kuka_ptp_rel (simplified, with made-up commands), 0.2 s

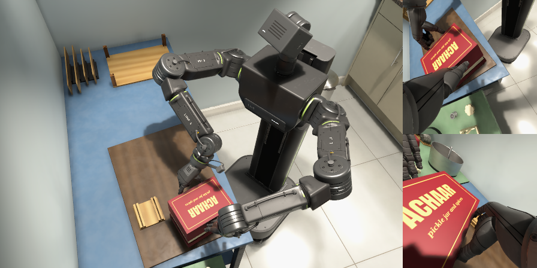R joints 113 17 -119 107 65 -69 114, 528 -18 134, 2 8 -100, 97 -26 0, 52, tips 14 -6 103, 13 81 106, 5 37 63, -8 34 56, -18 32 50. L joints 111 31 -122 71 124 -74 -75, 580 210 158, 11 43 -89, 23 86 45, 25, tips 47 -87 63, 22 -121 81, 4 -128 86, -15 -122 82, -34 -103 72. Torso joints 709. Base. Camera 896 378 1163, -45 -41 -79, -68 73 0

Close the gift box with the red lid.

R: PTP_REL {A1 -0.52, A2 -0.10, A3 -0.20, A4 -0.09, A5 -0.58, A6 0.10, A7 0.34}
R: SET_index({index_x 0.1, index_y 1.1, index_z 0.0})
L: PTP_REL {A1 -0.52, A2 -0.03, A3 0.04, A4 -0.11, A5 -0.24, A6 0.35, A7 -0.07}
L: GRIP(31.2)
L: SET_middle({middle_x 0.3, middle_y -0.1, middle_z -0.9})
